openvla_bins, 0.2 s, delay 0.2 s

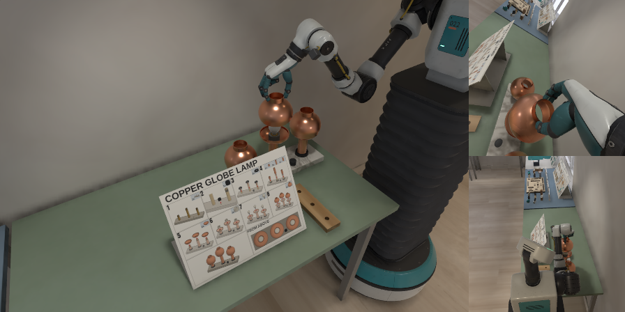R 144 -209 1033, 4 77 64, -99 12 -7, 47, tips 15 15 124, 23 77 125, 6 77 125, -10 43 56, -22 41 51. Base. Camera 857, -5 -77 -64

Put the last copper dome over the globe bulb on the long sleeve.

129 142 140 128 127 129 87 128 128 128 128 128 128 128 128 128 128 128 128 128 128 128 128 128 128
